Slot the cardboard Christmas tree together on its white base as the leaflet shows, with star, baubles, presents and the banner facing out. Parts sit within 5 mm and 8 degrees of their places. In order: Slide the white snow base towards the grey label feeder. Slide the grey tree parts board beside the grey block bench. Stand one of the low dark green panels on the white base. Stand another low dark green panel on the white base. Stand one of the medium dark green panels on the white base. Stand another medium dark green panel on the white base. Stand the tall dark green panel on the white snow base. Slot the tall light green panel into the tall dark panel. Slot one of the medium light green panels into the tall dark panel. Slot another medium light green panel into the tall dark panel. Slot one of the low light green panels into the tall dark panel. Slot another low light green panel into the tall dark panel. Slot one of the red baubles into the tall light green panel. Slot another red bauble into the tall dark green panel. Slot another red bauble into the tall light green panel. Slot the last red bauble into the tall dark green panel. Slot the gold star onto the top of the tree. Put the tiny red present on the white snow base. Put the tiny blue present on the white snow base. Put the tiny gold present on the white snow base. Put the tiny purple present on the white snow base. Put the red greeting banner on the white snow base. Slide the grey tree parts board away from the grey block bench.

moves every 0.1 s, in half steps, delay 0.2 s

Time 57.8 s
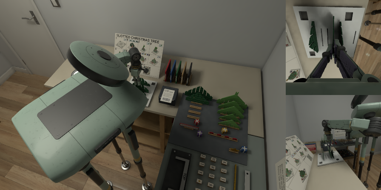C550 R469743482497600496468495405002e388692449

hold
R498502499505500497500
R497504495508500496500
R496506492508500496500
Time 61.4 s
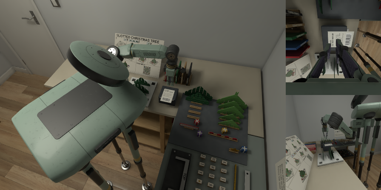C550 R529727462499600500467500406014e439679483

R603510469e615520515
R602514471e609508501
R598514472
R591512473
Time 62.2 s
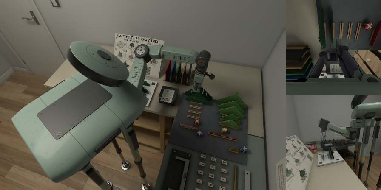C550 R569732450499600500466499406014e484681484

R506502502
hold
hold
R498508499
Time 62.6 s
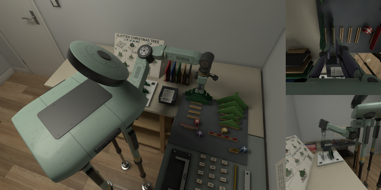C550 R572733449500600500466500406014e489682483

R498516499
R499532502
R500542500
R500544500
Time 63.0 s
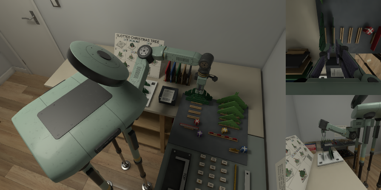C550 R572735449500600500466500406014e489683483

R500538500
R500526500
R500516500
R500506500
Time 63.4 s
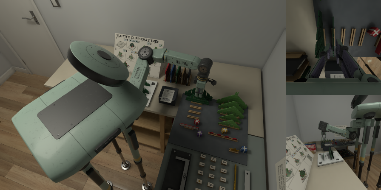C550 R572744449500600500466500406014e489686485

R500502500
hold
R500500500500498500486
hold
R500500500500500500500
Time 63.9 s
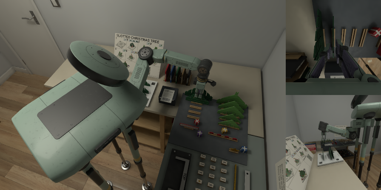C550 R572745449500600500466500406014e489687485

hold
hold
hold
hold
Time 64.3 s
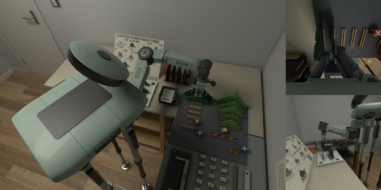C550 R572745449500600500466500406002e489687485

hold
R500484500
R497464501
R490442505
R475430511
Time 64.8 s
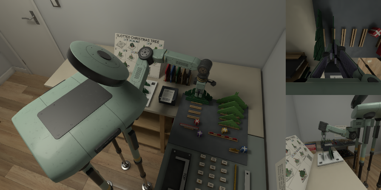C550 R572744449500600500466500406002e489687485

R453426520
R434432528
R418444536
R411460538
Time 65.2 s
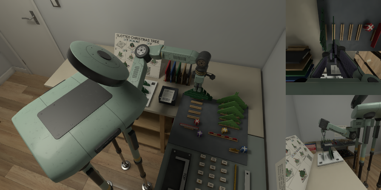C550 R564728452501600500466500406002e478679485

R404474542499498502500
R401482543
R401490543
R401494543
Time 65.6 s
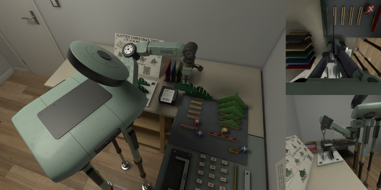C550 R545720460501600500467500406002e458679486

R401500543
R401504543
R401510543e397510468
R401514545e394504456
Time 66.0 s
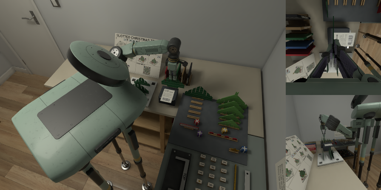C550 R527719469501600500467500406002e441683485

R401516543e398496445
R401520543e404510447
R404522542e411512443
R406528540e419510439
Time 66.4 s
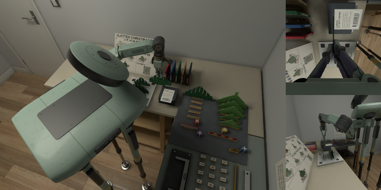C550 R506722478501600500467500406002e419685477

R406536540501498503500e425518439
R413542539e436510439
R423550533e447510444
R439548526
